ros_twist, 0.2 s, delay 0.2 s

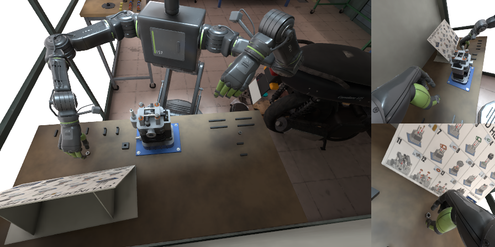R 627 -204 827, 1 -1 -100, 96 27 0, 14, tips 15 27 124, 15 67 125, 6 43 75, -10 40 66, -21 39 60. L 404 273 1092, -8 -25 -97, -94 35 -1, 11, tips 15 -28 125, 15 -65 126, 7 -43 74, -10 -40 66, -22 -39 59. Base. Camera 822 246 1498, -54 -10 -83, -24 97 3

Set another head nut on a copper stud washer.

right_twist: {linear: {x: -0.002, y: -0.001, z: -0.022}, angular: {x: 0.00, y: 0.00, z: 0.00}}
right_gripper: {position: 0.013}
right_thumb: {thumb_x: 0.000, thumb_y: 0.013, thumb_z: 0.000}
right_index: {index_x: -0.001, index_y: -0.015, index_z: 0.002}
right_middle: {middle_x: 0.000, middle_y: 0.000, middle_z: 0.000}
right_ring: {ring_x: 0.000, ring_y: 0.000, ring_z: 0.000}
right_little: {little_x: 0.000, little_y: 0.000, little_z: 0.000}
left_twist: {linear: {x: 0.000, y: 0.000, z: 0.000}, angular: {x: 0.00, y: 0.00, z: 0.00}}
left_gripper: {position: 0.011}
left_thumb: {thumb_x: 0.000, thumb_y: 0.000, thumb_z: 0.000}
left_index: {index_x: 0.000, index_y: 0.000, index_z: 0.000}
left_middle: {middle_x: 0.000, middle_y: 0.000, middle_z: 0.000}
left_ring: {ring_x: 0.000, ring_y: 0.000, ring_z: 0.000}
left_little: {little_x: 0.000, little_y: 0.000, little_z: 0.000}
cmd_vel: {linear: {x: 0.000, y: 0.000}, angular: {z: 0.00}}
